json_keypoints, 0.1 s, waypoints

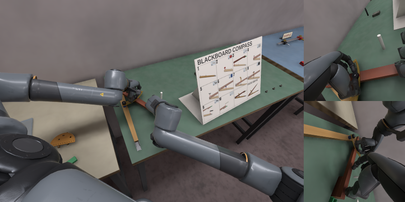R 496 170 49, 53 -13 -84, 36 93 8, 35, tips 17 11 124, 27 82 125, 6 44 75, -13 40 67. L 533 321 34, 0 0 -100, -99 -14 0, 8, tips 18 -28 108, 25 -61 109, 6 -44 75, -13 -40 66. Base. Head 25 49. Camera 118 32 569, 60 28 -75, 42 -91 0
{"right": {"points": [432.6, 186.2, 150.2, 486.0, 144.7, 47.4, 505.6, 196.0, 51.6], "thumb": [16.9, 11.1, 123.6], "index": [26.7, 81.7, 125.2], "middle": [5.6, 43.8, 75.1], "ring": [-13.1, 40.1, 66.9]}, "left": {"points": [532.9, 321.7, 154.4, 519.2, 319.2, 34.4, 546.5, 323.1, 34.4], "thumb": [17.6, -28.2, 108.0], "index": [25.2, -60.7, 109.3], "middle": [5.6, -43.9, 74.6], "ring": [-13.1, -40.2, 66.3]}, "base": [0.0, 0.0, 0.000], "head": [0.433, 0.850]}

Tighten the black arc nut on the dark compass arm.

{"right": {"points": [436.4, 183.8, 139.2, 488.3, 142.5, 35.5, 508.3, 193.5, 39.8], "thumb": [23.9, 10.9, 123.6], "index": [26.7, 81.7, 124.2], "middle": [5.6, 43.8, 74.7], "ring": [-13.1, 40.6, 66.9]}, "left": {"points": [535.8, 321.9, 153.6, 525.2, 320.3, 33.6, 545.0, 323.1, 33.5], "thumb": [18.0, -34.4, 105.0], "index": [24.6, -52.8, 105.5], "middle": [5.6, -43.9, 73.2], "ring": [-13.3, -39.9, 66.1]}, "head": [0.420, 0.850]}
